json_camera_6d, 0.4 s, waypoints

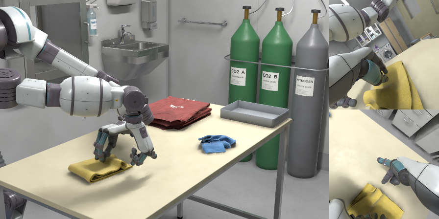R -126 188 1782, -46 69 56, 67 69 -29, 0, tips 81 107 104, 24 72 157, 8 54 93. L -244 183 1819, -33 93 -15, 52 31 79, 4, tips 21 -46 154, 30 -70 154, 6 -71 155. Base. Camera 764, 0 -96 -29
{"right": {"position": [-0.126, 0.188, 1.782], "rotation": [0.587, -0.237, 0.774, 0.666, 0.686, -0.294], "gripper": 0.000, "thumb": [0.081, 0.107, 0.104], "index": [0.024, 0.072, 0.157], "middle": [0.008, 0.054, 0.093]}, "left": {"position": [-0.244, 0.183, 1.819], "rotation": [-0.786, -0.181, 0.591, 0.524, 0.313, 0.792], "gripper": 0.004, "thumb": [0.021, -0.046, 0.154], "index": [0.030, -0.070, 0.154], "middle": [0.006, -0.071, 0.155]}, "base": [0.000, 0.000, 0.000]}

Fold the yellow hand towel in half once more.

{"right": {"position": [-0.126, 0.188, 1.782], "rotation": [0.587, -0.237, 0.774, 0.666, 0.686, -0.295], "gripper": 0.000, "thumb": [0.034, 0.052, 0.096], "index": [0.023, 0.072, 0.156], "middle": [0.008, 0.054, 0.093]}, "left": {"position": [-0.246, 0.194, 1.821], "rotation": [-0.786, -0.181, 0.591, 0.523, 0.313, 0.792], "gripper": 0.004, "thumb": [0.022, -0.047, 0.153], "index": [0.030, -0.070, 0.154], "middle": [0.006, -0.070, 0.155]}, "base": [0.000, 0.000, 0.000]}
